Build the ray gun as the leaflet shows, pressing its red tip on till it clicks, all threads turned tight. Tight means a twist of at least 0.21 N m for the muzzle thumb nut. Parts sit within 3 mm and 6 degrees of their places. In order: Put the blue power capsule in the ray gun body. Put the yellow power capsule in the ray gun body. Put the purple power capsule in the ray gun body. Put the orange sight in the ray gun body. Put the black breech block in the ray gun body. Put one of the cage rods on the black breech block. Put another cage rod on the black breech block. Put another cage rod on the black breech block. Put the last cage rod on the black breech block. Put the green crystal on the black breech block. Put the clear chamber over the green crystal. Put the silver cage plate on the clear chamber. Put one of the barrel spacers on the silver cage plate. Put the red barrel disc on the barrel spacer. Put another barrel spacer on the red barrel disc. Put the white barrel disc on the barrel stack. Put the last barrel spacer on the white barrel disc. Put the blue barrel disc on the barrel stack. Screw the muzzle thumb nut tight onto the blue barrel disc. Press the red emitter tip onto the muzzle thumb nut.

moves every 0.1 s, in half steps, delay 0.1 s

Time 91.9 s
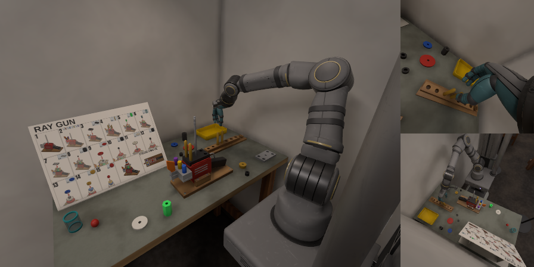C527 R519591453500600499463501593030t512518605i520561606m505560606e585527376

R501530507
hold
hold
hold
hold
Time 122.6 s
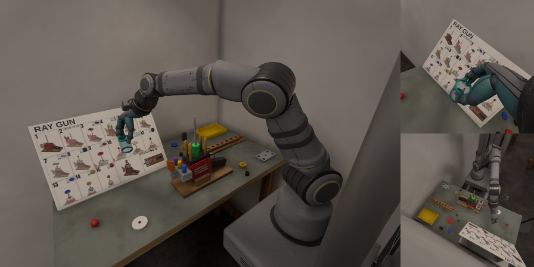C527 R437570388480595476424500565031t513516604i520560606m506559605e535523342

R623398578500504500500
R634398559
R642398539
R650404516501502498500
R652412495499504497500
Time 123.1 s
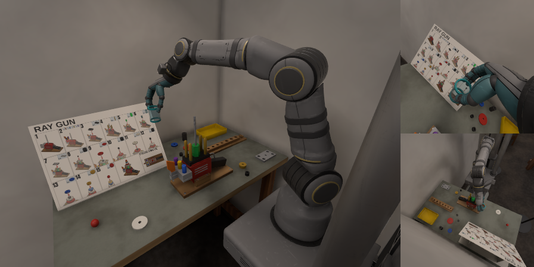C527 R462550402479595477425500567031t513516604i520560606m506559605e551517346

R652440473
R645476461
R608542466500502500500
R565604475
R525650487e559518499
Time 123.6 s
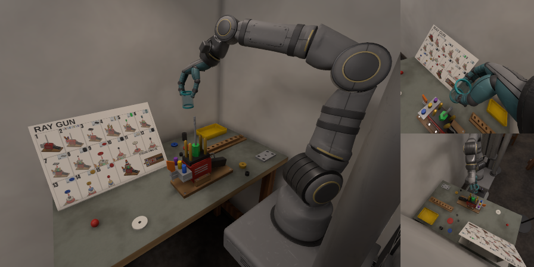C527 R491540398479595477427500568031t513516604i520560606m506559605e584517350

R507662494e530512502
R501640498e511506505
R500606500e500502504
R500564500e498500504
hold
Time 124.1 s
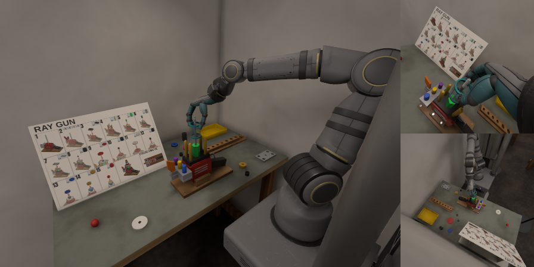C527 R494568397479595477427500568031t513516604i520560606m506559605e591520350

hold
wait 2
R499500502
R500504504
R500508504497500501500
R499512506
